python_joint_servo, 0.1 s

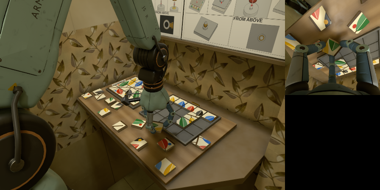R joints 3 22 128 5 20 -18, 366 -18 867, 4 2 -100, 98 17 4, 44, tips 0 -29 145, 28 15 146, -28 14 146. Torso joints 276. Base. Camera -68 -288 1294, 70 50 -51, 54 -84 -9
arm.servo_j([0.059, 0.389, 2.239, 0.083, 0.342, -0.307])
arm.gripper.move(0.044)
arm.move_thumb(0.000, -0.029, 0.145)
arm.move_index(0.028, 0.015, 0.146)
arm.move_middle(-0.028, 0.014, 0.146)
torso.move(0.276)
base.move(0.000, 0.000, 0.000)

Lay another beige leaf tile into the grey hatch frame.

arm.servo_j([0.021, 0.439, 2.090, 0.088, 0.414, -0.554])
arm.gripper.move(0.030)
arm.move_thumb(0.000, -0.020, 0.142)
arm.move_index(0.011, 0.006, 0.140)
arm.move_middle(-0.012, 0.007, 0.140)
